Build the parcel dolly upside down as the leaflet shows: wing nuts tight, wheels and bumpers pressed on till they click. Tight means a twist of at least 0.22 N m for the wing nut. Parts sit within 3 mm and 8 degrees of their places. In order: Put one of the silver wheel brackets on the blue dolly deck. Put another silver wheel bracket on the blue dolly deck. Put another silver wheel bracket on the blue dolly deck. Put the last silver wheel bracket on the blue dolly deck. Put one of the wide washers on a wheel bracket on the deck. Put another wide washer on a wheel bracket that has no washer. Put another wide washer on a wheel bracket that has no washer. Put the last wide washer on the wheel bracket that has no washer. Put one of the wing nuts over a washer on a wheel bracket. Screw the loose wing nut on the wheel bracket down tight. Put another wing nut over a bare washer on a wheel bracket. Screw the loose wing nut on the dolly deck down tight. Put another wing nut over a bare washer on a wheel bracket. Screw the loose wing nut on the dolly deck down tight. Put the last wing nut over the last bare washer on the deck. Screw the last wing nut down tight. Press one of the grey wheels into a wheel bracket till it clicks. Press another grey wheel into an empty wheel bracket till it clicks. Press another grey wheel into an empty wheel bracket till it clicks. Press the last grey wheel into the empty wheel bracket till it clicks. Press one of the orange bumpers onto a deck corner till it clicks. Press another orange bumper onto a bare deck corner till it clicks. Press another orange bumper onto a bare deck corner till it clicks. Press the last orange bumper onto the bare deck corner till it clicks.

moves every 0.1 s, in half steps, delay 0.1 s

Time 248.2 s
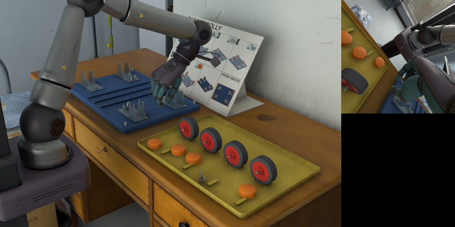C526 R496636545482597519428500430009t515530624i515563625m506544574r490540566l479539560e443555537

R555502360500538500500
R553504360500536500500
R553506362500536500500
R553510362500536500500
R551518364500536500500
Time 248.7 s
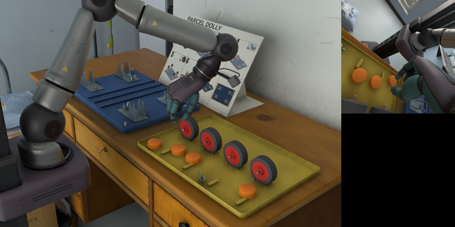C526 R507636518487596523413500451009t515530624i515563625m506544574r490540566l479539560e454557530

R550528366498534498500
R547546373498532498500
R542560387498528498500
R530568415500522500500
R517566446500514500500
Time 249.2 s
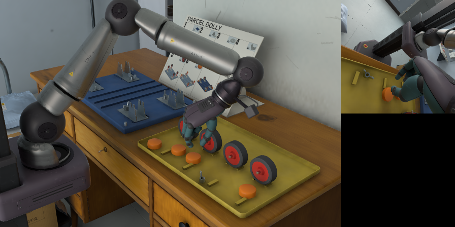C526 R518643492493597525404500473009t515530624i515563625m506544574r490540566l479539560e470565522

R508548473
hold
hold
hold
hold
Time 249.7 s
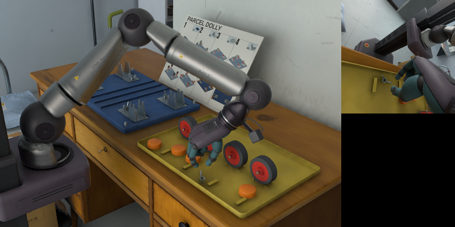C526 R520652486495596526402500479009t515530624i515563625m506544574r490540566l479539560e477570520

hold
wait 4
R496514501
R495530503
R495540503
R496540501
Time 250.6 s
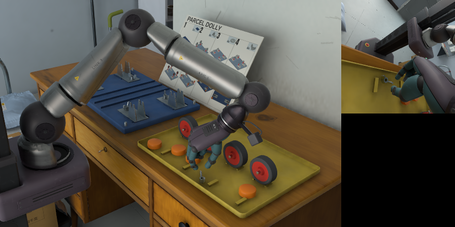C526 R520655486495597526402500479009t515530624i515563625m506544574r490540566l479539560e477571520

R496528501
R496516499
R498506500
hold
hold
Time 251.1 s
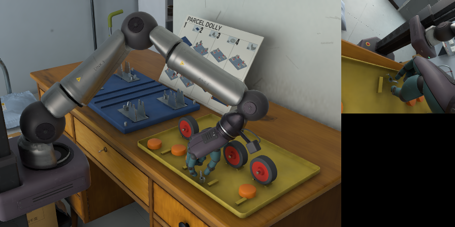C526 R519659486495597526402500479009t515530624i515563625m506544574r490540566l479539560e479572521

Rt500504500i501495500
hold
Rt500504500i500495500
Rt500503500i500495500
Rt500503500i500495500
Rt500503500i501495500
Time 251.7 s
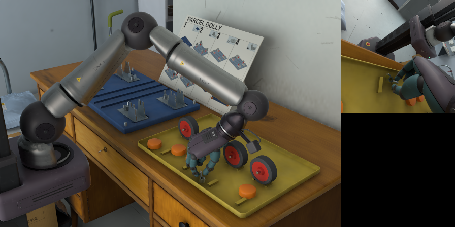C526 R520659486495597526402500479001t515535624i516557626m506544574r490540566l479539560e479573521

Rt500504500i501495499
Rt500504500i500498499
Rt500502499i500496499
Rt500506497i501492497m500500497r500500498l500500498
Rt501508497i502488496r500500497
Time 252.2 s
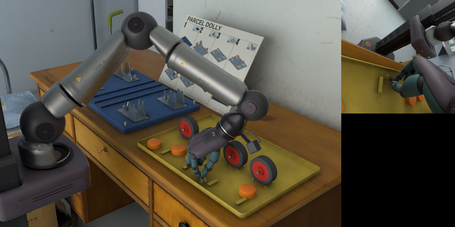C526 R520659486495597526402500479000t515537624i516554626m506544574r490540566l479539560e479573521

Rt501509497i502490496m500500497r500500497l501500497
Rm500500497r500500497
Rt501510497m500500497r500500497l501501498
Rm500500497r500500497l500500498
Rm500500497r500500497l500500498
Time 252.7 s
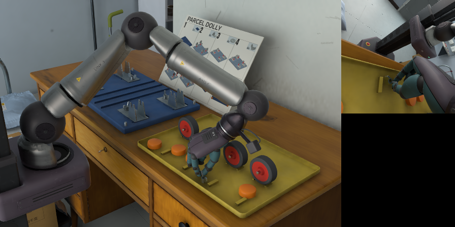C526 R520659486495597526402500479000t515537624i517551625m506544569r490540562l479540556e479573521

hold
Rt502509497i501491497m500500497r500501497l500501498
hold
R498486500m500500497l500501498
R498462502
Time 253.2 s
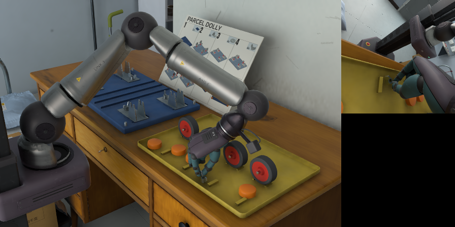C526 R520659486495597526402500479000t515538624i517552626m506544565r490541557l479541553e479573521

R490434515498492500500m500501498r499501499l500501499
R477410533498480500500
R465406552500466502500
R457416567500456502500r500502499
R452434574500452502500
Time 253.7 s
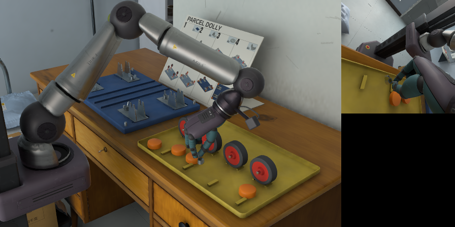C526 R516646491492597524405500468000t515538624i517552626m506545562r490542556l478542551e471566523

R449450578500448502500
R449462580500448502500
R449472580500448502500
R449478580498448502500
R449482580498448502500
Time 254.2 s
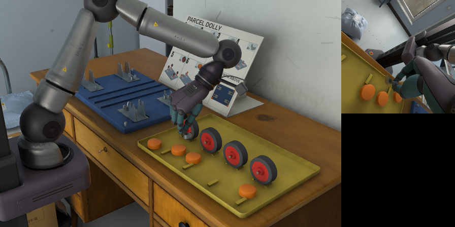C526 R506637507483597519422499437000t515538624i517552626m506545562r490543556l478542551e455556528

R449486580498448502500
R449490580500448502500
R447492580500448502500
R447494580500448502500
R447496580500448502500
